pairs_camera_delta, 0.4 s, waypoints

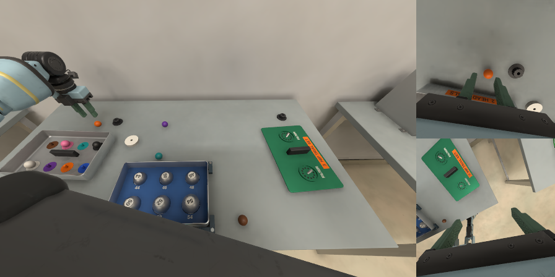R 461 5 174, 0 63 78, 97 19 -16, 110. L -520 -107 605, 0 63 77, 100 0 -1, 39. Base. Camera 1289, 0 -63 -78

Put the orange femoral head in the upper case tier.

R: position x=+0 y=+0 z=+0 | L: position x=+9 y=+34 z=+34 | base forward=+0 left=+0 turn_left=+0.0
